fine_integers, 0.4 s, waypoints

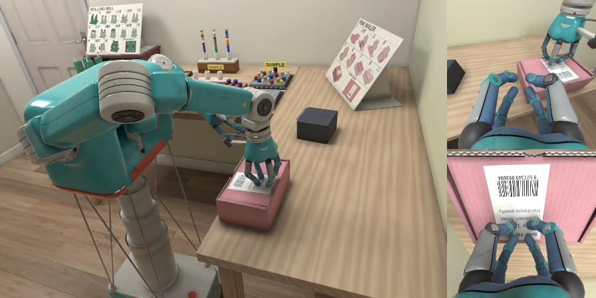R 529 -96 90, 6 0 -100, 76 64 5, 23, tips 0 -20 125, 20 0 124, 0 17 123, -17 0 123. L 422 62 146, 89 -33 -31, -4 -74 68, 21, tips 0 17 123, 17 0 123, 0 -17 123, -18 0 123. Base. Camera 695 -752 609, -33 79 -52, 94 31 -11
52871,-9644,8979,13002,27959,428,2283,0,-1955,12486,2038,0,12420,0,1668,12325,-1671,0,12297,42177,6219,14555,20792,4577,12969,2135,0,1737,12312,1734,0,12317,0,-1738,12314,-1778,0,12328,0,0,0

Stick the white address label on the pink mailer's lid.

50530,-9580,10579,12996,27924,477,2165,0,-1773,12351,1742,0,12356,0,1659,12328,-1687,0,12375,42240,6254,14567,20793,4579,12968,2187,0,1824,12310,1745,0,12314,0,-1825,12262,-1753,0,12304,44,2,-1
